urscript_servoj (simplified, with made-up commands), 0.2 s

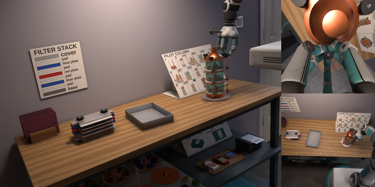R joints 10 16 121 11 41 60, 512 -43 252, 7 12 -99, 22 -97 -10, 18, tips 0 -17 145, 16 -9 146, 13 12 145, -11 12 143, -17 -4 144. Torso joints 797. Base. Camera -537 1117 515, 84 -47 -28, -51 -85 -12
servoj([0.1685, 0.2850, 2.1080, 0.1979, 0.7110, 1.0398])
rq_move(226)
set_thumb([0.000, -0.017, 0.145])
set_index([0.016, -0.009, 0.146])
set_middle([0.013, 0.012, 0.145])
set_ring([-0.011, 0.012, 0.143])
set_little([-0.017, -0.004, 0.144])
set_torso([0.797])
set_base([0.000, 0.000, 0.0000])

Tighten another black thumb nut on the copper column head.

servoj([0.1753, 0.2799, 2.1102, 0.2151, 0.7118, 1.2978])
rq_move(249)
set_thumb([0.001, 0.007, 0.127])
set_index([-0.015, 0.018, 0.112])
set_middle([-0.019, -0.010, 0.114])
set_ring([0.005, -0.015, 0.121])
set_little([0.021, -0.012, 0.118])
set_base([0.000, 0.000, -0.0003])
